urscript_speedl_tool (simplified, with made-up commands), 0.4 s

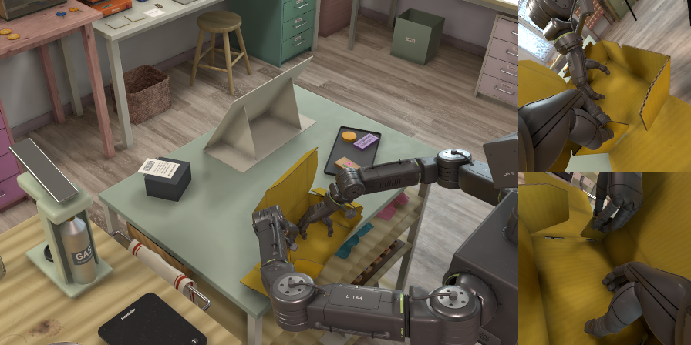R 185 1208 1218, 10 99 -3, -100 10 0, 60, tips 13 3 104, 18 76 105, 3 74 105, -10 76 102, -23 75 92. L 88 1173 1127, -11 99 4, -59 -3 -80, 0, tips 10 -31 103, 18 -41 105, 2 -42 106, -10 -40 102, -22 -42 91. Base. Camera 2027, 1 62 78, 100 -1 0

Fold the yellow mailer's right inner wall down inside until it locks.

right: speedl(in_tool([0.013, -0.015, 0.003, -0.01, -0.01, 0.14]), a=5)
right: rq_move(61)
right: set_thumb([0.000, 0.000, 0.000])
right: set_index([0.000, 0.000, 0.000])
right: set_middle([0.000, 0.003, 0.000])
right: set_ring([0.000, 0.000, 0.000])
right: set_little([0.000, 0.000, 0.000])
left: speedl(in_tool([0.008, -0.012, 0.007, -0.02, -0.10, -0.03]), a=5)
left: rq_move(255)
left: set_thumb([0.000, -0.002, -0.002])
left: set_index([0.000, 0.000, 0.000])
left: set_middle([0.001, -0.003, 0.001])
left: set_ring([0.000, 0.000, 0.000])
left: set_little([0.000, 0.000, 0.000])
set_base([0.000, 0.000, 0.000])
